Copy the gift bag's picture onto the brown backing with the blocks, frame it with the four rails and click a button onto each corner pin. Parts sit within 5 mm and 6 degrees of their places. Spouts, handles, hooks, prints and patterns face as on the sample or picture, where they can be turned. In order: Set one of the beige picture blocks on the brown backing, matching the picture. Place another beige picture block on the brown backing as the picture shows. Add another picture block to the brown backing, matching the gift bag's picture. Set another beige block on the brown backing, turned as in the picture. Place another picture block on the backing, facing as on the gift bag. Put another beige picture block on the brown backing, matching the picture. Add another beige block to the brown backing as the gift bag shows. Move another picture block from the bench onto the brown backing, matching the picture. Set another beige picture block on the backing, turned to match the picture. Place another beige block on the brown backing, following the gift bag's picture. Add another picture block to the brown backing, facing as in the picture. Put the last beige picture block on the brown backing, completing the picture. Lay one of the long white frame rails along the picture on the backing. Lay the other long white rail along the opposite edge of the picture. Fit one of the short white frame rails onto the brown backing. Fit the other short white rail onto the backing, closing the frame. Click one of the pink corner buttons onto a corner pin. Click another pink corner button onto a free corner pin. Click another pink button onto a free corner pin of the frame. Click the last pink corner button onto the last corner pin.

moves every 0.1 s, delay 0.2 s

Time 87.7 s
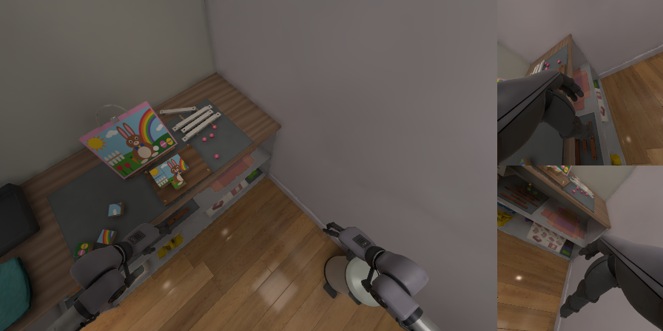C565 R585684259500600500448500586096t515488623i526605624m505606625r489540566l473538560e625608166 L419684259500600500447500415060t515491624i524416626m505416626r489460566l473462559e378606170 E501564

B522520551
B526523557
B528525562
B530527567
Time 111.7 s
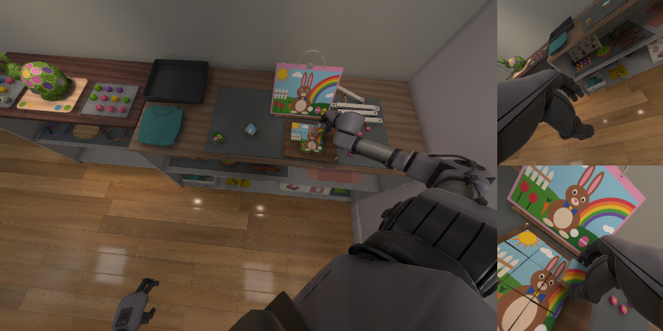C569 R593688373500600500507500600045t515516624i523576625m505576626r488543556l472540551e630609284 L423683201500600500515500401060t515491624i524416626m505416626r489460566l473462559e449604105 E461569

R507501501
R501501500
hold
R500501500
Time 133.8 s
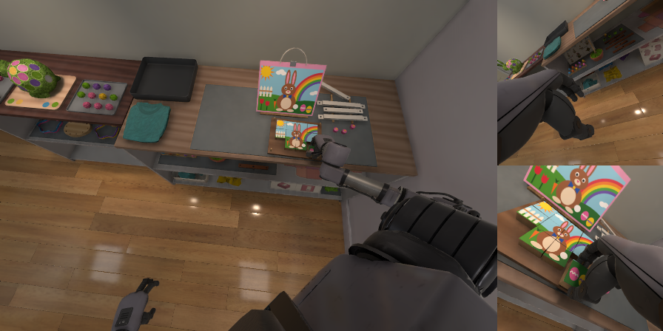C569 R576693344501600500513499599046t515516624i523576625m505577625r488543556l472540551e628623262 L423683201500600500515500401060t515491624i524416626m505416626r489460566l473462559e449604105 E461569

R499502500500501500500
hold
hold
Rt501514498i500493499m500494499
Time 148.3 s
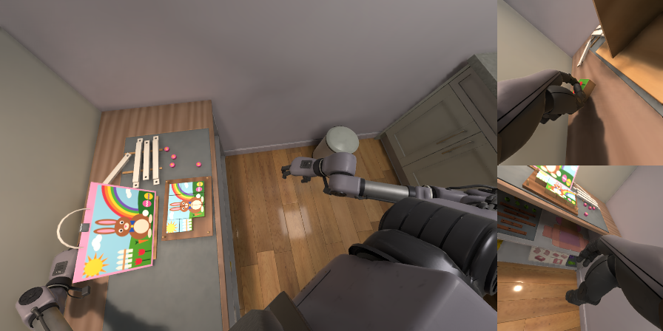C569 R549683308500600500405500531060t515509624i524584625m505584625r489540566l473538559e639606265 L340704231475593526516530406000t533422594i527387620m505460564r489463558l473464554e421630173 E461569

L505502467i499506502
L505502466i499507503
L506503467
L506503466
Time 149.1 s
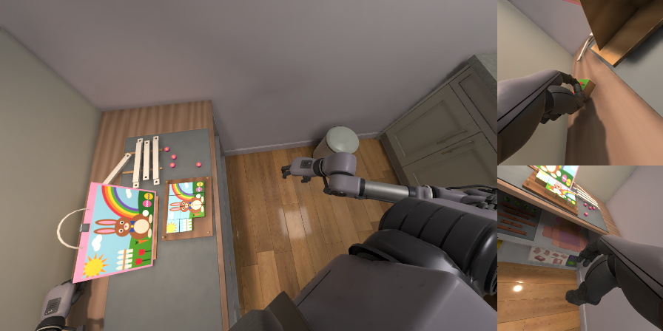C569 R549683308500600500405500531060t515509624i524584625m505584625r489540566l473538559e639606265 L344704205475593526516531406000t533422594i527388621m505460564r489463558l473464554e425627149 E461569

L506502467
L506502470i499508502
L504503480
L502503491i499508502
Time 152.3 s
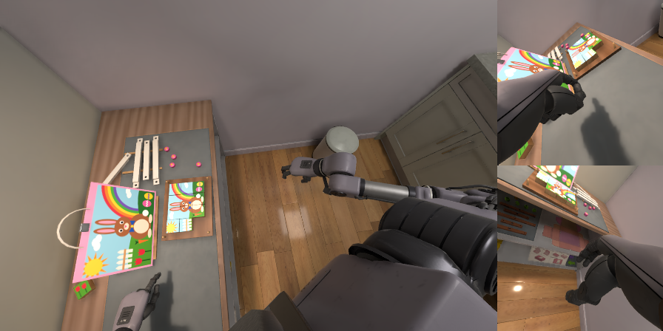C569 R549683308500600500405500531060t515509624i524584625m505584625r489540566l473538559e639606265 L424683201501600499515499401000t533422594i526390622m505460564r489463558l473464554e451607106 E461569

B501501509
B501502518
B502504526
B502505534
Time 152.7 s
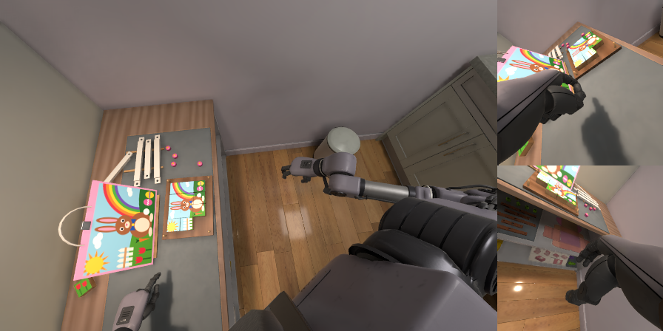C569 R549683308500600500405500531060t515509624i524584625m505584625r489540566l473538559e639606264 L423683201501600499515499401000t533422594i526390622m505460564r489463558l473464554e451607106 E461569

B503505541
B503506548
B503507555
B504508562
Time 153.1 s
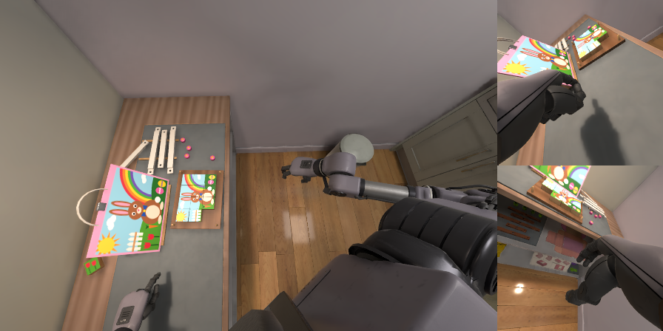C569 R549683308500600500405500531060t515509624i524584625m505584625r489540566l473538559e640606263 L423683201501600499515499401000t533422594i526390622m505460564r489463558l473464554e450607107 E461569

B504509568
B505510572
B505510576
B505510579
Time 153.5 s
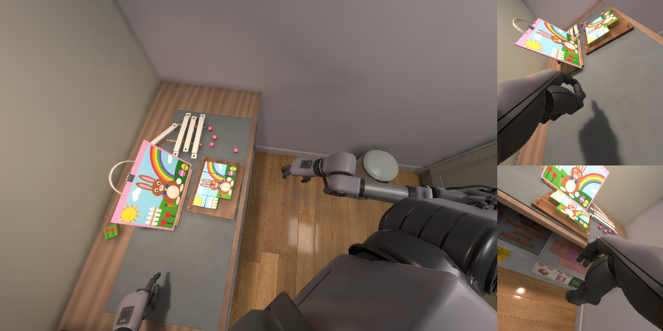C569 R549683308500600500405500531060t515509624i524584625m505584625r489540566l473538559e639606265 L423683201501600499515499401000t533422594i526390622m505460564r489463558l473464554e451607106 E461569

B504511582
B505511584
B505511585
B505512587
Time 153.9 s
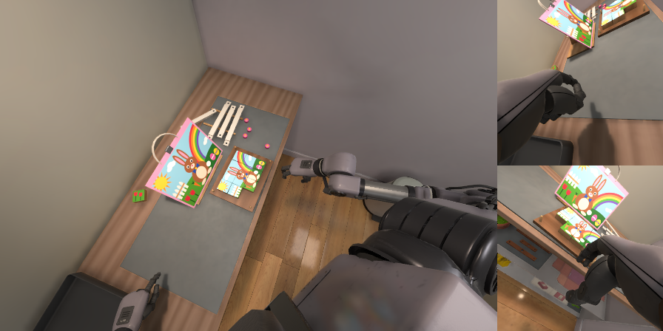C569 R549683308500600500405500531060t515509624i524584625m505584625r489540566l473538559e639606265 L423683201501600499515499401000t533422594i526390622m505460564r489463558l473464554e451607106 E461569

B505512586
B505511584
B505511584
B505510579
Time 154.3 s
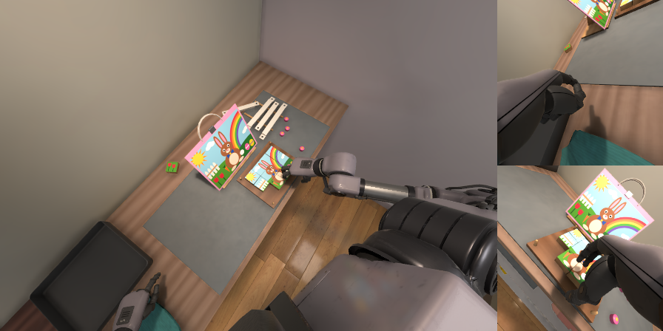C569 R549683308500600500405500531060t515509624i524584625m505584625r489540566l473538559e641606261 L423683201501600499515499401000t533422594i526390622m505460564r489463558l473464554e448607108 E461569

B505510575
B504509571
B504509567
B504508560
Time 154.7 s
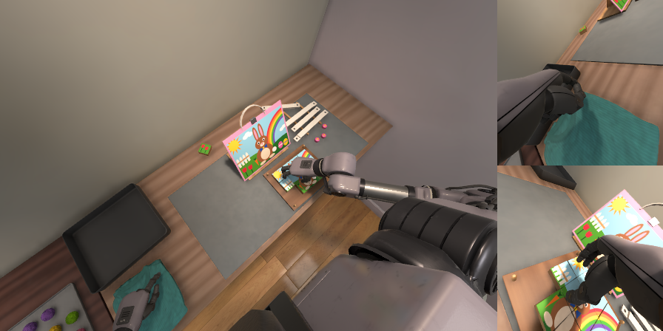C569 R549683308500600500405500531060t515509624i524584625m505584625r489540566l473538559e641606262 L423683201501600499515499401000t533422594i526390622m505460564r489463558l473464554e449606108 E461569

B504507555
B503506549
B502505542
B502505533
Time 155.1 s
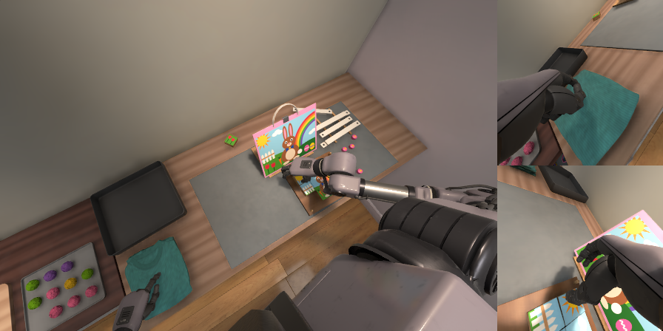C569 R549683308500600500405500531060t515509624i524584625m505584625r489540566l473538559e640606263 L423683201501600499515499401000t533422594i526390622m505460564r489463558l473464554e450607107 E461569

B502504526
B501502518
B501501510
hold
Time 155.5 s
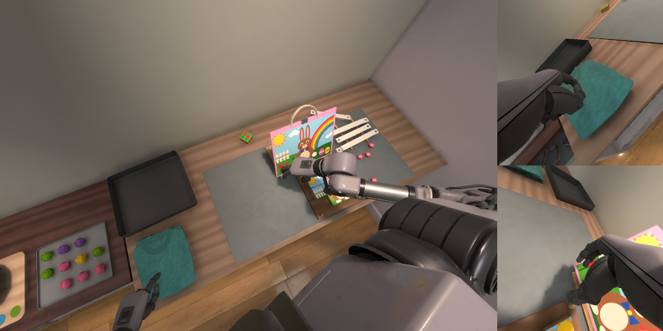C569 R549683308500600500405500531060t515509624i524584625m505584625r489540566l473538559e640606264 L423683201501600499515499401000t533422594i526390622m505460564r489463558l473464554e451607106 E461569

hold
hold
hold
hold
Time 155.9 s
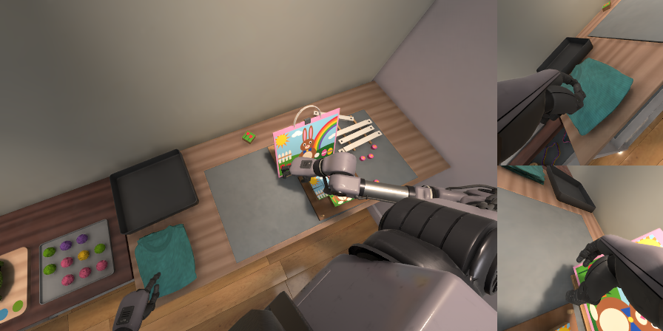C569 R549683308500600500405500531060t515509624i524584625m505584625r489540566l473538559e639606265 L423683201501600499515499401000t533422594i526390622m505460564r489463558l473464554e451607106 E461569

hold
R487496501
R473492502500499500500
R457487502500498500500
R450483503
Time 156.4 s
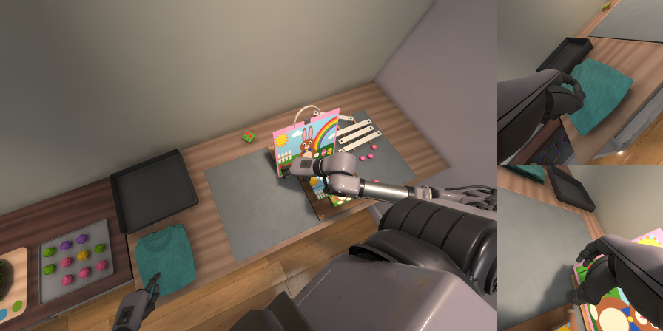C569 R548683308500600500405500531060t515509624i524584625m505584625r489540566l473538559e637609263 L424683201501600499515499401000t533422594i526390622m505460564r489463558l473464554e451607106 E461569

R443479508500501500500
R445477515500507500500
R454476529500517500500
R466477540500527500500
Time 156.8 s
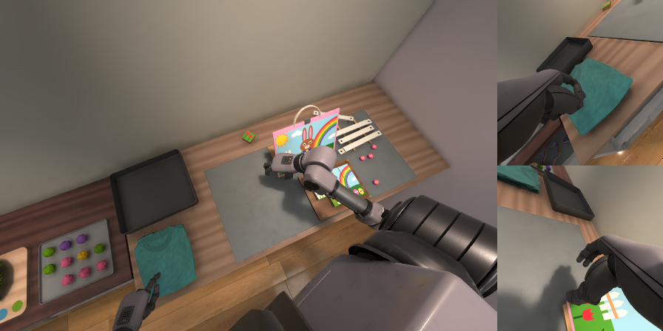C569 R528676310500600500405500530060t515509624i524584625m505584625r489540566l473538559e609640249 L423683201501600499515499401000t533422594i526390622m505460564r489463558l473464554e451607106 E461569

R473479547500532500500
R476481548500533499500
R479485548500534499500
R481490546501534499500
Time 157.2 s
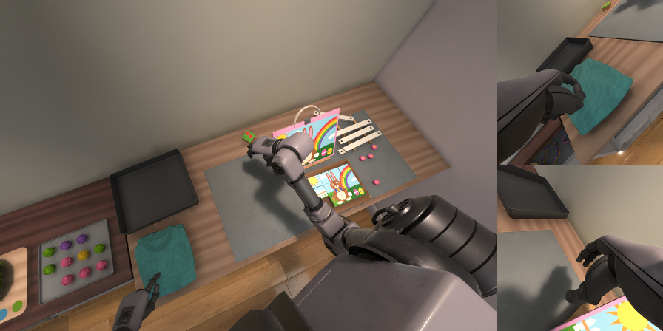C569 R511666324499600500420500560060t515509624i524584625m505584625r489540566l473538559e570652250 L423683201501600499515499401000t533422594i526390622m505460564r489463558l473464554e451607106 E461569

R486501542501534499500
R490511539501535500500
R497522534501534500500
R501530531501534499500
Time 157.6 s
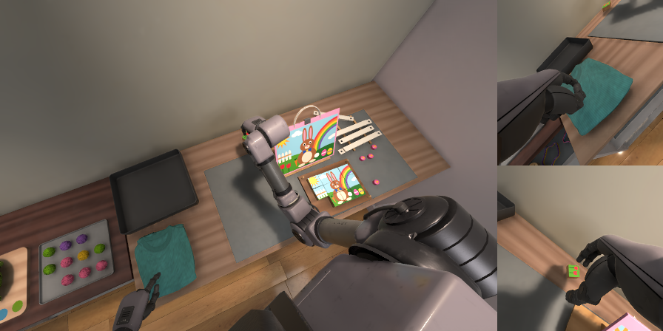C569 R502662343500600499457501590060t515509624i524584625m505584625r489540566l473538559e547650259 L423683201501600499515499401000t533422594i526390622m505460564r489463558l473464554e451607106 E461569

R503535528501534499500
R503536527502534499500
R504537527502534499500
R505536526501532500500
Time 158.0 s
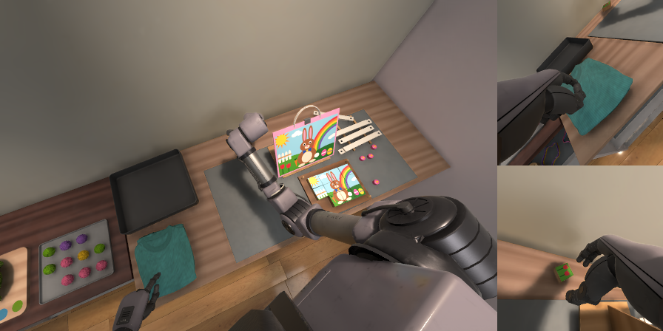C569 R500672356500600499504501600060t515509624i524584625m505584625r489540566l473538559e540647265 L423683201501600499515499401000t533422594i526390622m505460564r489463558l473464554e451607106 E461569

R505530522501527500500
R504523517501521499500
R502513509501512500500
hold
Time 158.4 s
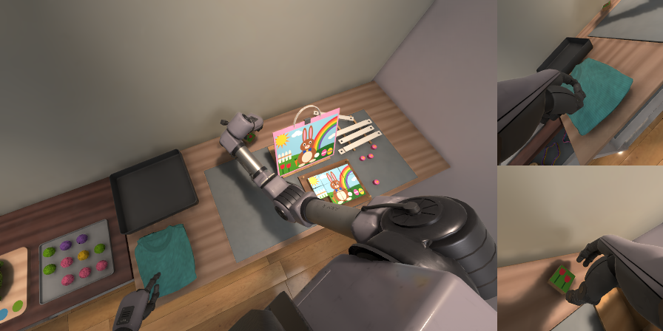C569 R501686366500600500547500588060t515509624i524584625m505584625r489540566l473538559e534643276 L423683201501600499515499401000t533422594i526390622m505460564r489463558l473464554e451607106 E461569

R502501500500500500500
hold
R500502500
R498512498500499500500
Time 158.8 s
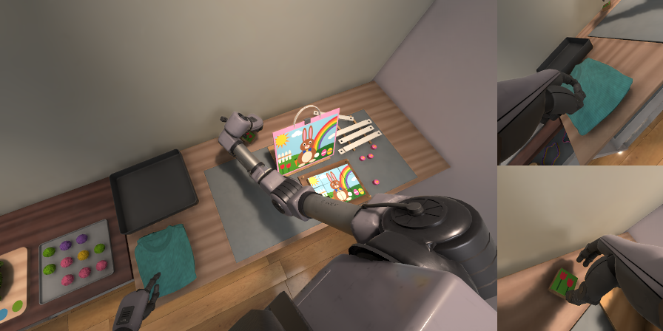C569 R502690368500600500556500583060t515509624i524584625m505584625r489540566l473538559e533641279 L423683201501600499515499401000t533422594i526390622m505460564r489463558l473464554e451607106 E461569

R496524497500498500500
R496528497500498500500
R498525498
R499514500
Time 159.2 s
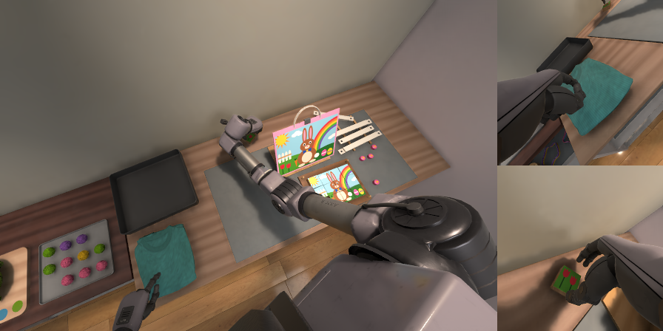C569 R501693368500600500555500583060t515509624i524584625m505584625r489540566l473538559e532641279 L423683201501600499515499401000t533422594i526390622m505460564r489463558l473464554e451607106 E461569

R500505500
hold
hold
hold
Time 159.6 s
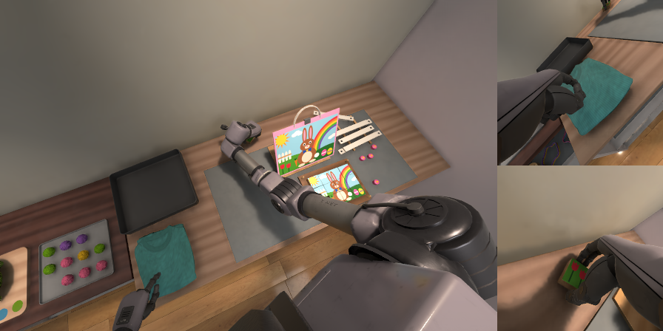C569 R501701367500600500554500584060t515509624i524584625m505584625r489540566l473538559e532640279 L423683201501600499515499401000t533422594i526390622m505460564r489463558l473464554e451607106 E461569

hold
Rt500504500i500497500m500496500
Rt500505500i500495500m500495500
Rt500505500m500495500
Rt500504500i500495500m500495500
Rt500504500i500495500m500495500
Rt500499500i500495500m500495500
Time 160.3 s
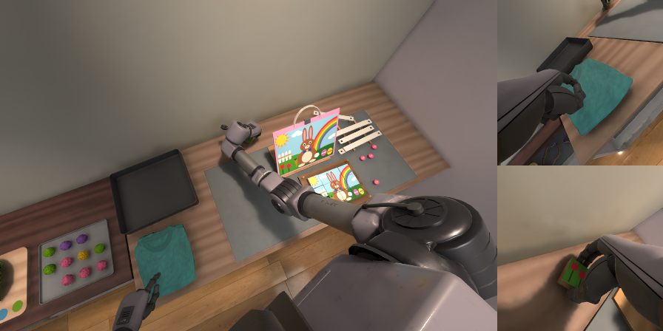C569 R501701367500600500554500584052t515513624i523580625m505580625r489540566l473538559e532640279 L423683201501600499515499401000t533422594i526390622m505460564r489463558l473464554e451607106 E461569

Rt500502500i500499500m500499500
R500498500t500510499i500497500m500497499r500500498l500500499
R500487500t501518498i500495499m500495498r500500497l500500497
R500475500500499500500t501519497i499492499m500492498r500500497
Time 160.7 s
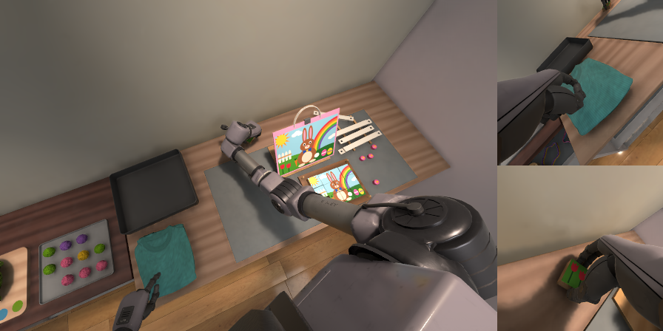C569 R501701367500600500554500584049t515513624i523576626m505576626r489540566l473538559e532640279 L423683201501600499515499401000t533422594i526390622m505460564r489463558l473464554e451607106 E461569

R500466496499495500500t501519497i499490498m500490497r500500497l500500498
R499464490499489500500t501518497r500500497l500500498
R499471480500480500500r500500497l500500498
R499481472500472500500t502518497m500490498r500500497l500500498
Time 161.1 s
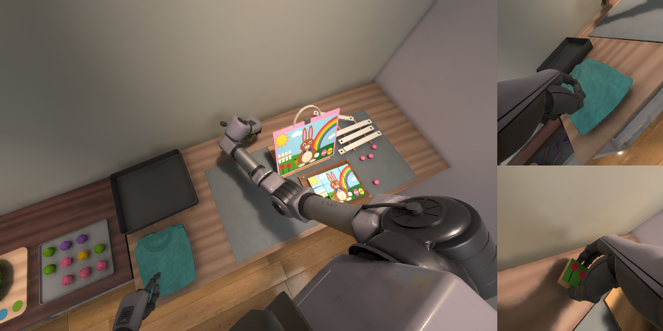C569 R501692367500600500552500586046t515516624i523577626m505577625r489540563l473538556e533642277 L423683201501600499515499401000t533422594i526390622m505460564r489463558l473464554e451607106 E461569

R499487468500468500500
R499487468500467500500r500501497l500501498
R498487468500467500500
R498487468500466500500
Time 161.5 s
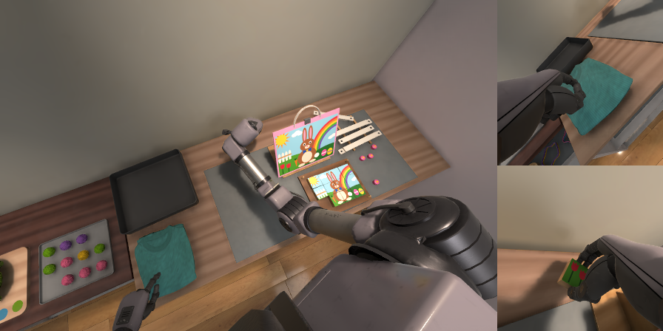C569 R500682356500600500518500598045t515516624i523576625m505576625r489540559l473538554e539647264 L423683201501600499515499401000t533422594i526390622m505460564r489463558l473464554e451607106 E461569

R499487468499467500500r500501499l500501498
R501487467499467500500
R505487462499467500500
R512488457500468500500
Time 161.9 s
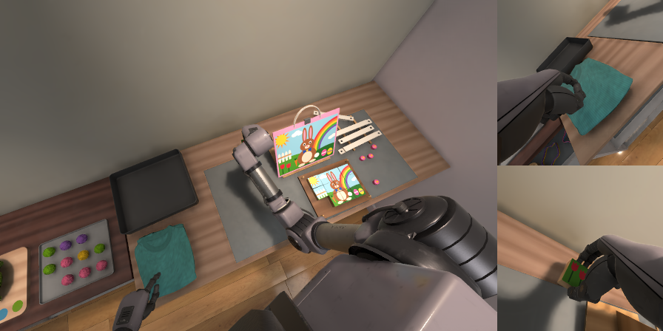C569 R500677343500600500470500595045t515516624i523576625m505576625r488541557l472539552e546650252 L423683201501600499515499401000t533422594i526390622m505460564r489463558l473464554e451607106 E461569

R523491454499473500500
R533495453499480500500
R539498452499485500500
R540503451499487500500
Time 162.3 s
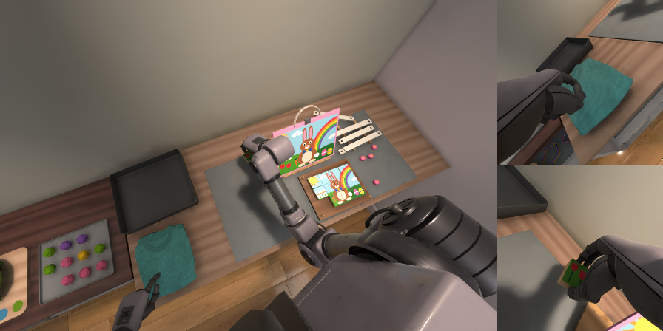C569 R504672328500600501435499576045t515516624i523576625m505576625r488542556l472540551e557652242 L423683201501600499515499401000t533422594i526390622m505460564r489463558l473464554e451607106 E461569

R542511453
R544520457498500500500
R542529466499510500500
R540535473499517500500
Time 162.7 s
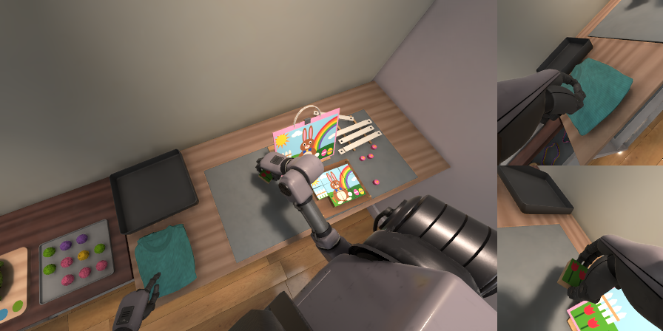C569 R520672308500600501420499560045t515516624i523576625m505576625r488542556l472540551e580648226 L423683201501600499515499401000t533422594i526390622m505460564r489463558l473464554e451607106 E461569

R533533479500518500500
R526527485500515500500
R513515492500508500500
R504505498500503500500
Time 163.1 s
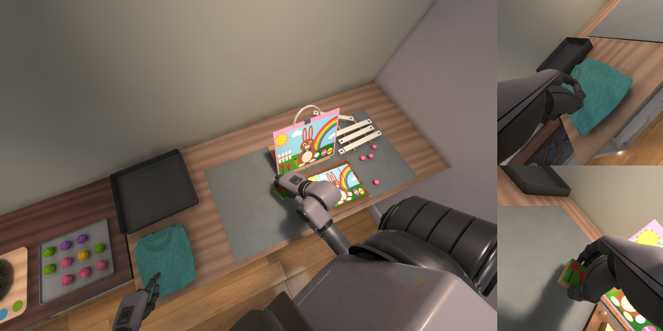C569 R539685294500600500433500574045t515516624i523576625m505576625r488542556l472540551e597635208 L423683201501600499515499401000t533422594i526390622m505460564r489463558l473464554e451607106 E461569

hold
hold
R500500500 B499500499
B495496490
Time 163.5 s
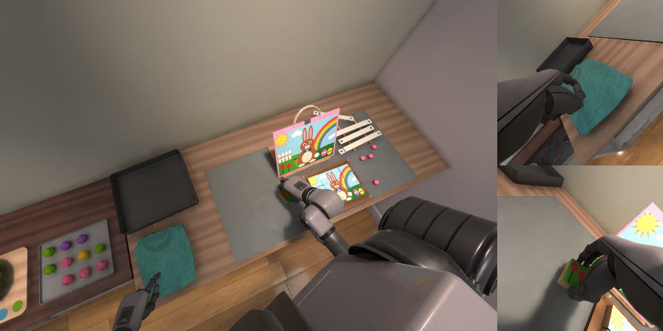C569 R542689292499600500438500579045t515516624i523576625m505576625r488542556l472540551e598632204 L423683201501600499515499401000t533422594i526390622m505460564r489463558l473464554e451607106 E461569

B487490473
B478484455
B471480443
B467478436
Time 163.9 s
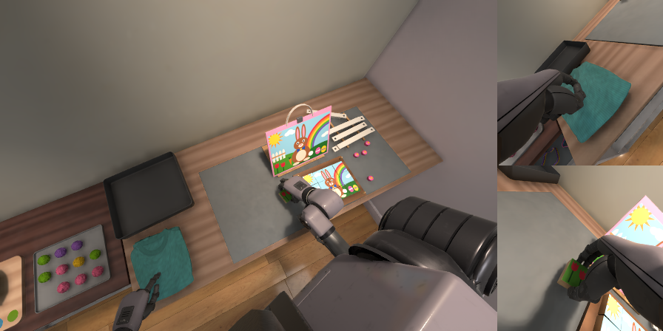C569 R542689292500600500438500579045t515516624i523576625m505576625r488542556l472540551e597632206 L423683201501600499515499401000t533422594i526390622m505460564r489463558l473464554e451607105 E461569

B468478438
B474482448
B482487464
B491494481
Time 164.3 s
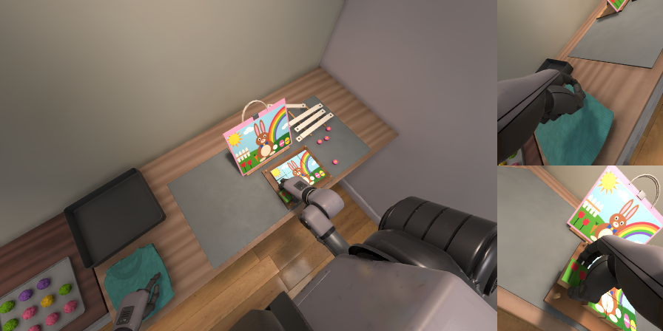C569 R542689292500600500438500579045t515516624i523576625m505576625r488542556l472540551e596632206 L424683201501600499515499401000t533422594i526390622m505460564r489463558l473464554e451607105 E461569

hold
hold
hold
hold
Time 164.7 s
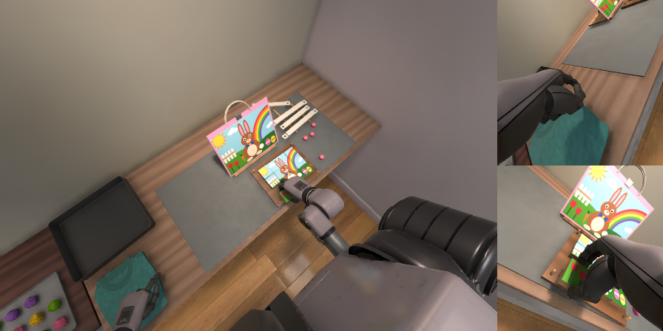C569 R542689292499600500438500579045t515516624i523576625m505576625r488542556l472540551e598632205 L424683201501600499515499401000t533422594i526390622m505460564r489463558l473464554e451607106 E461569

hold
hold
R499509499
R499517499
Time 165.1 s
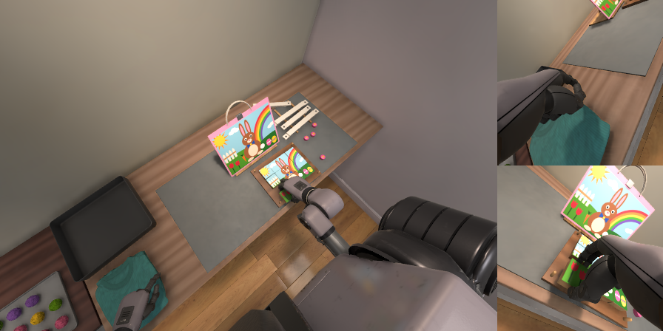C569 R542689292500600500438500579045t515516624i523576625m505576625r488542556l472540551e598632205 L423683201501600499515499401000t533422594i526390622m505460564r489463558l473464554e451607106 E461569

R500518500
R502513502
R503507502
hold
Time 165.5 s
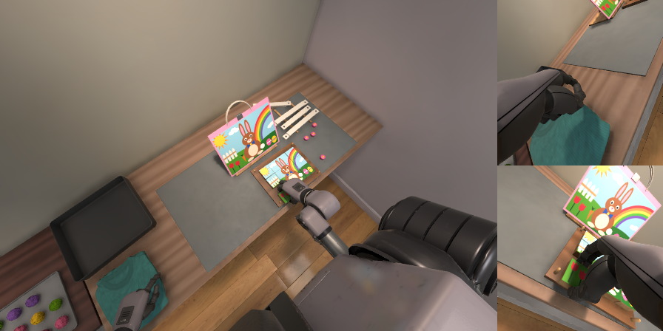C569 R542695292500600500438500579045t515516624i523576625m505576625r488542556l472540551e597633205 L423683201501600499515499401000t533422594i526390622m505460564r489463558l473464554e451607106 E461569

hold
hold
R500500500t501509499i500495500m500495499
Rt499500500i500499500m500499500
Rt500499500i500501500m500501500
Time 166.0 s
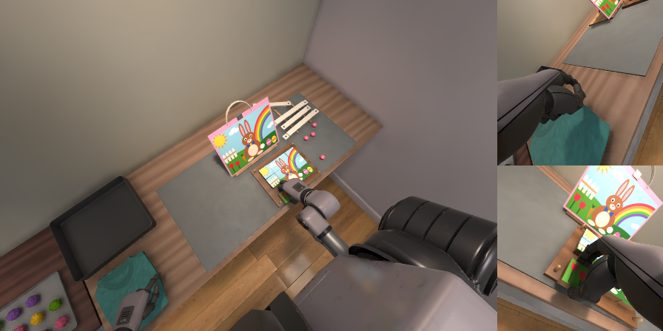C569 R543696293500600500438500579046t515516624i523576625m505576625r488542556l472540551e599633206 L423683201501600499515499401000t533422594i526390622m505460564r489463558l473464554e451607106 E461569

hold
Rt501500500i500501500m500501500
R500500500501500501500i500501500m500501500
R500498498506499504500t500496500i500505500m500505500
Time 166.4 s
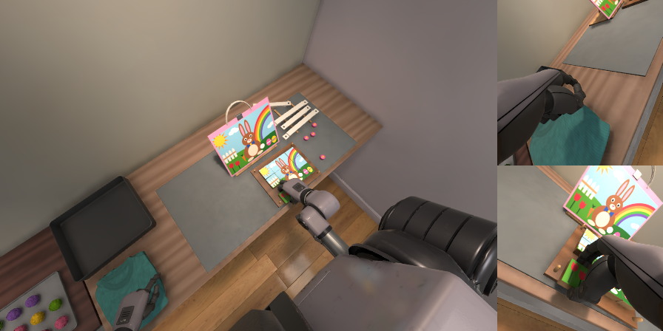C569 R543696293500600500438500579049t515513625i523578625m505578626r488542556l472540551e599633206 L423683201501600499515499401000t533422594i526390622m505460564r489463558l473464554e451607106 E461569

R500496497511499508500t500494500i501506500m500506500r500499505l500499504
R499495498512499509500t500496500r500498506l501498505
R497496503510500508500t500499500r500498506l501498506
R492498510506500505500r500499505l500499505
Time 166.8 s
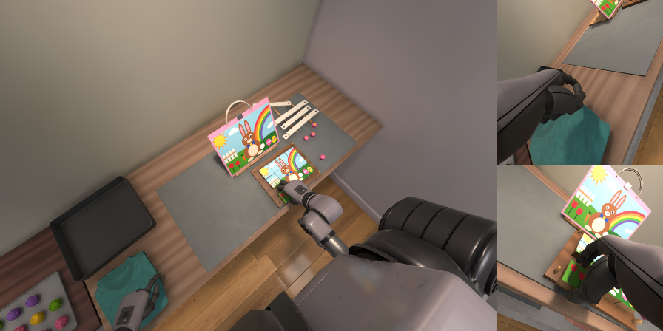C569 R542695292492599510438487577059t515509625i524583626m505583626r488541559l473539553e600630203 L423683201501600499515499401000t533422594i526390622m505460564r489463558l473464554e451607106 E461569

R489500514
R488500514
R491500511r500500501l500500501
R495500506
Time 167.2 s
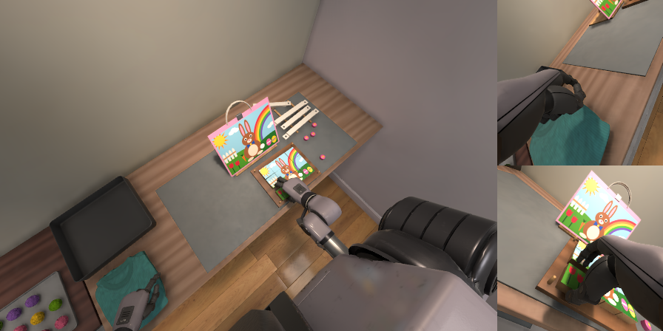C569 R539694296486598517439478576060t515509625i524584625m505584626r489540565l473537559e600630203 L423683201501600499515499401000t533422594i526390622m505460564r489463558l473464554e451607106 E461569

hold
hold
hold
R502492498
R503484498500501499500
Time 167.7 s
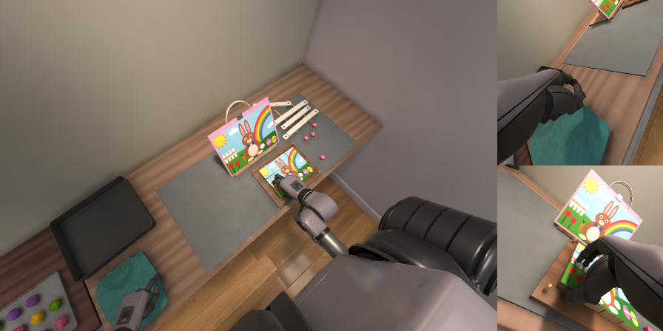C569 R537694299486598517439478576060t515509625i524584625m505584626r489540566l473537559e598633205 L423683201501600499515499401000t533422594i526390622m505460564r489463558l473464554e451607106 E461569

R503478502499503499500
R501475510498505499500
R503471524495510497500
R505469537492515496500
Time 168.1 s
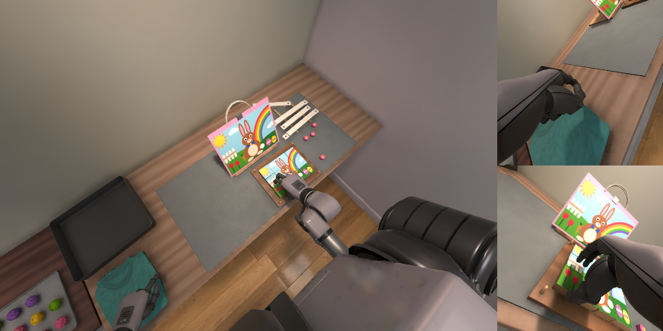C569 R537689299487598517440479577060t515509625i524584625m505584626r489540566l473537559e598631204 L423683201501600499515499401000t533422594i526390622m505460564r489463558l473464554e451607106 E461569

R506470544491518495500
R506472545491519495500
R505479539492517495500
R504486531494513496500
